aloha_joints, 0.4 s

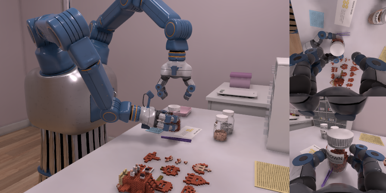R joints 31 75 12 110 131 65 -120, 544 -92 87, 86 49 -16, 49 -87 0, 43, tips 0 -32 115, 15 34 117, -15 34 117. L joints -33 70 -16 62 -4 58 -142, 555 -87 182, 0 0 -100, 99 15 0, 59, tips 0 42 116, 15 -40 117, -15 -40 117. Torso joints 200. Camera 840 -897 359, -44 87 -22, 89 45 2
[-0.580, 1.215, -0.275, 1.080, -0.068, 1.019, -2.487, 0.52, 0.000, 0.042, 0.116, 0.015, -0.040, 0.117, -0.015, -0.040, 0.117, 0.544, 1.302, 0.211, 1.920, 2.293, 1.141, -2.090, 0.38, 0.000, -0.032, 0.115, 0.015, 0.034, 0.117, -0.015, 0.034, 0.117, 0.200]

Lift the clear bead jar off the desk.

[-0.573, 1.229, -0.272, 1.074, -0.070, 1.010, -2.487, 0.52, 0.000, 0.042, 0.116, 0.015, -0.041, 0.117, -0.015, -0.041, 0.117, 0.543, 1.300, 0.210, 1.919, 2.292, 1.137, -2.088, 0.25, 0.000, -0.013, 0.106, 0.015, 0.017, 0.111, -0.015, 0.017, 0.111, 0.200]
